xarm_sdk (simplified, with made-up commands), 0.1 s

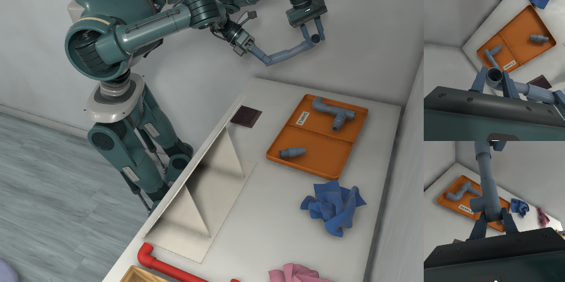R 505 36 1049, 80 -31 -52, 7 -80 60, 32. L 656 54 1121, 39 -8 -92, -88 -33 -34, 32. Base. Camera 553 -1126 1726, -17 73 -66, 98 16 -7
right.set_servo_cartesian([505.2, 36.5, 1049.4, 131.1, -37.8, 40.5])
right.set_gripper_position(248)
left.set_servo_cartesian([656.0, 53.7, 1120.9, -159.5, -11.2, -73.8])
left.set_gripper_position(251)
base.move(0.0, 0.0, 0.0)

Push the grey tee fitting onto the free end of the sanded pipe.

right.set_servo_cartesian([516.8, 37.1, 1057.9, 128.9, -41.1, 42.3])
right.set_gripper_position(2)
left.set_servo_cartesian([647.2, 48.3, 1113.1, -163.0, -11.4, -72.5])
left.set_gripper_position(11)
base.move(0.0, -0.2, 0.0)
